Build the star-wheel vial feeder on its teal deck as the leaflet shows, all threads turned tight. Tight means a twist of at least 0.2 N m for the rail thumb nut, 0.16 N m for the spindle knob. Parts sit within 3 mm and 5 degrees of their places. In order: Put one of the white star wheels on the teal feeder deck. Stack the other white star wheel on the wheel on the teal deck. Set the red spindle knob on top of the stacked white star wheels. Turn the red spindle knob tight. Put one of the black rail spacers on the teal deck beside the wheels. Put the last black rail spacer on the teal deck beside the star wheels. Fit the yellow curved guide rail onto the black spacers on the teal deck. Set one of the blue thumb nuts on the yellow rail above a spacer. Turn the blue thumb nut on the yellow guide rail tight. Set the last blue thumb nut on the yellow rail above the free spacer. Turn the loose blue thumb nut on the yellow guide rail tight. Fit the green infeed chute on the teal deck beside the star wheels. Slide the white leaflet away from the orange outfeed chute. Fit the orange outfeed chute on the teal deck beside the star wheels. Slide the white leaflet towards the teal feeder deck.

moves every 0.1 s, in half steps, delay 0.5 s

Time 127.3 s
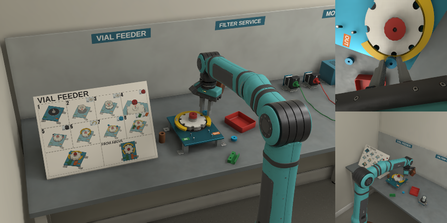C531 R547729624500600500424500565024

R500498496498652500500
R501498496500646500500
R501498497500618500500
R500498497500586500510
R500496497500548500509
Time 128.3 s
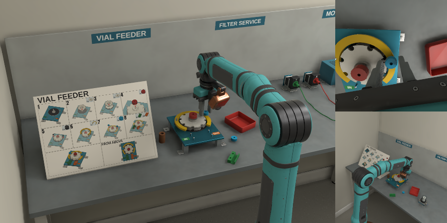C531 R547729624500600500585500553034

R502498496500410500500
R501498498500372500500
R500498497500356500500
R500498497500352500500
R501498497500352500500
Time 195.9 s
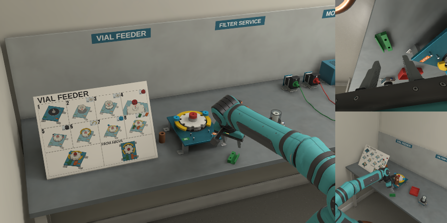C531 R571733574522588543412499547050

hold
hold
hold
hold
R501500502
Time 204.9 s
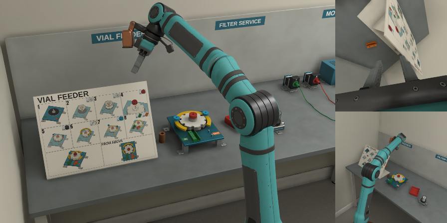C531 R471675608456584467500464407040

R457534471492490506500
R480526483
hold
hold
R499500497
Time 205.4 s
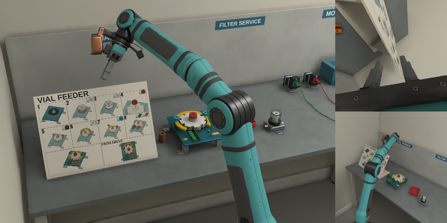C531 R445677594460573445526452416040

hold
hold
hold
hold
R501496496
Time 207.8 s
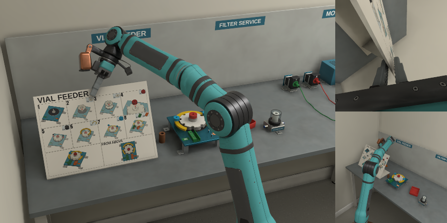C531 R436688585461571441531450419004

R494480453
R491482428
R489486406498502499500
R487492394
R488492395
R489496404
R491500420
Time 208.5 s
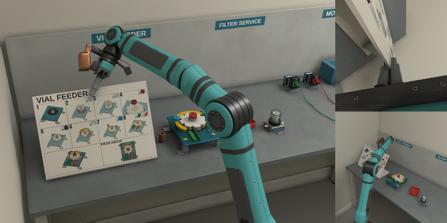C531 R436687582461571442531450419003

R492504435
R496508454
R498512470
R500508483
hold
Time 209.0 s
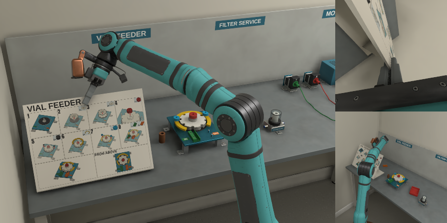C531 R433686564460571442530450419003

hold
hold
hold
R503498499500500500540
R503498499500500500540
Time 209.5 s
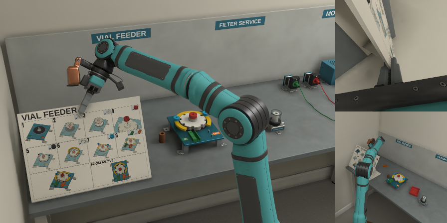C531 R432688554460571442530450419003

R503498499500500500540
R503498499500500500520
hold
hold
hold
hold
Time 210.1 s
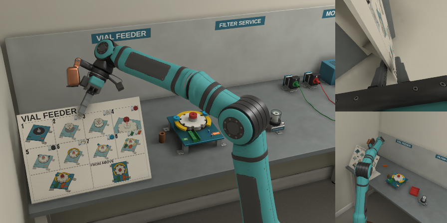C531 R432688554461571442530450419030

R501478498
R502460501
R503438514501498503500
R507430534502494505500
R510440576505486510500
R514456615506478513500
R517476649508470516500
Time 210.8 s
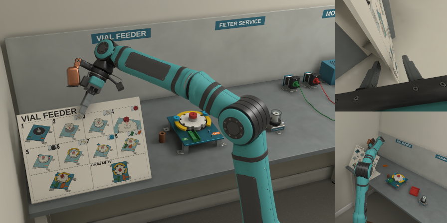C531 R432688554461571442530450419050

R521490666511464518500
R524504672516458522500
R524522672519454523500
R524556658520450523500
R520592640523448523500
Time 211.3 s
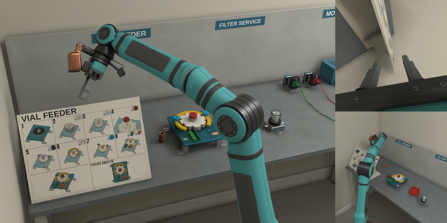C531 R433677563461571441537453420050

R518628612524446521500
R515650588525446520500
R513666562527448517500
R511674546528450515500
R510672531527456514500
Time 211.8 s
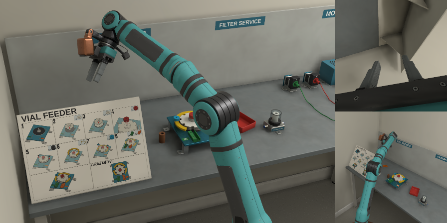C531 R437678596468572439563468429050

R507668521524460512500
R506650513521468508500
R503628507517474504500
R503596503511482502500
R503568501509488501500
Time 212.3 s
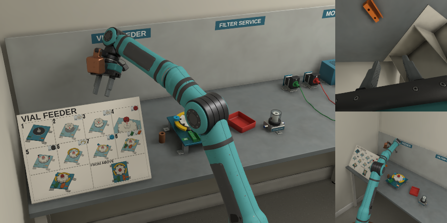C531 R440707614479578442588488453050

R502538499
hold
hold
hold
hold
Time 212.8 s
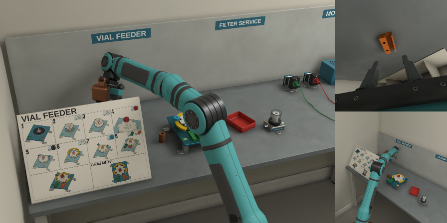C531 R441737618487585449596499473050

R501500496
R501504496500502500500
R502508493
R501512496
R501512496500502500500
R501514496
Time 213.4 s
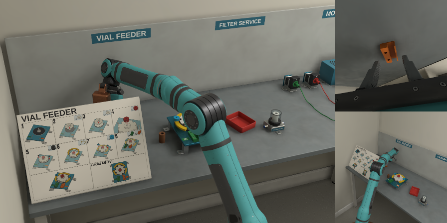C531 R441742618488586450597500475050

R501514496
R501512498
R501510498
hold
hold
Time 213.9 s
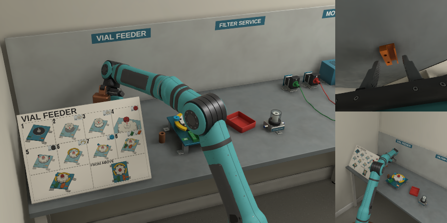C531 R441744618487586450597500474050

hold
R499498498501500502469
hold
hold
hold
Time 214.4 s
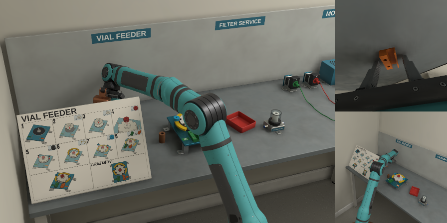C531 R441747617487586450597499474050

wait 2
R501480498500502500500
R503460497500506500500
R515430494500518500500
R534408488502534499500
R566400482502554501500
R595406475503568503500
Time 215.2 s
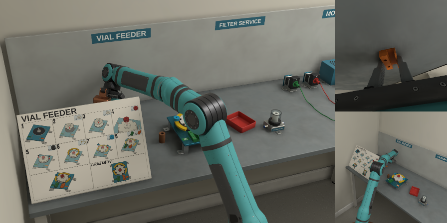C531 R441747617486586450597500474029

R614428472502578504500
R620448469502582503500
R618466473502584503500
R616476474503584503500
R613484474500584503500
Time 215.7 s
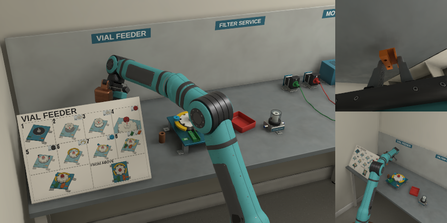C531 R445735616479586453592500460029

R614488477499584502500
R610490477499586502500
R611488479500586500500
R611488478500584500500
R614488478500584500500
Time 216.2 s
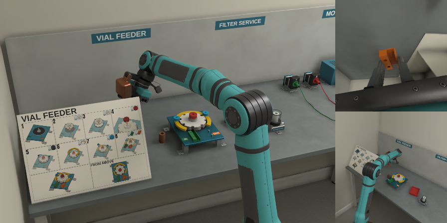C531 R467724611456585472557503418029

R617490479500584500500
R618490477500584500500
R622488477500584500500
R626488475499584498500
R635488472497586499500
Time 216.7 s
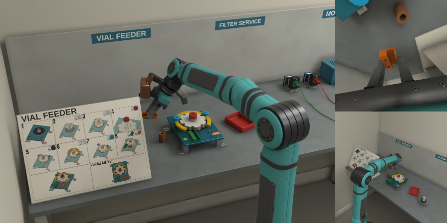C531 R489723607447584500502502400029

R644490470497584499500
R648496468498580497500
R649506468499574496500
R626524471498562496500
R599540476499548497500
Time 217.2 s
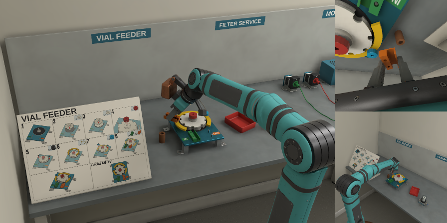C531 R513721603454584528448500415029

R562546485499530497500
R532544492
hold
R504516500
hold
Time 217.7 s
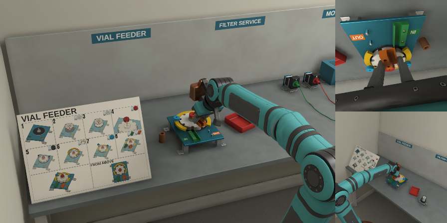C531 R540721597475585546412499453029

hold
hold
hold
hold
R501500498
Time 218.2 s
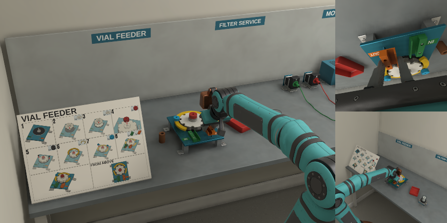C531 R548729596482586549406500465029

R501504498
R501508498
R501510498
R501510498
R501512498
R501512498
R501512498
R501510498
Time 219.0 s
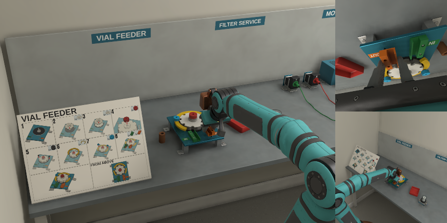C531 R548730596482586549406500465029

R501508498
hold
hold
hold
R501500498500500500510
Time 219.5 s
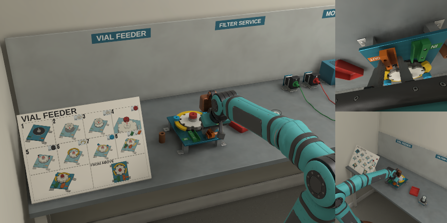C531 R548733596482586549406500465029

R501500498500500500508
hold
hold
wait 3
R503496499
hold
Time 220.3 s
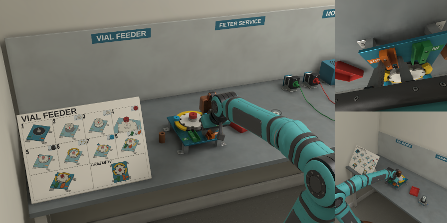C531 R548734596482586549406500465029

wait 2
R501480498
R498460499
R485428501500492500500
R466406506498484499503
R430396514494472498500
R397400521490464498500
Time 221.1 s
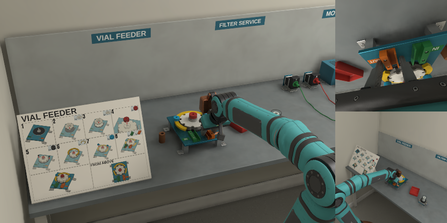C531 R548734596482586548406500465037

R367412523488454497500
R351426527485448499500
R343436526484444500500
R339442522482440502500
R336444512481438505500
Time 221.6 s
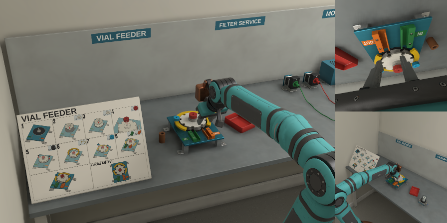C531 R541719597479586546410500457040

R336444499479434508500
R337442482477434510500
R339440465474434512500
R344438448473434514500
R347436431471436514500
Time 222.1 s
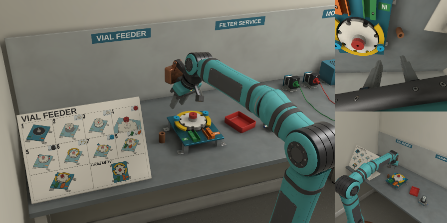C531 R512705602467591526430496428040

R356436413470438516500
R362438399470440517500
R371438388469444519500
R377440382470448518500
R384444382473454517500
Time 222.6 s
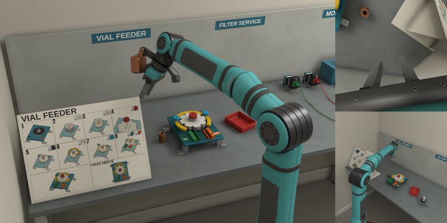C531 R481694598457590495468479407040

R391452387475460517500
R403468400478468514500
R418488416482476511500
R443508439486484507500
R466520461490490505500
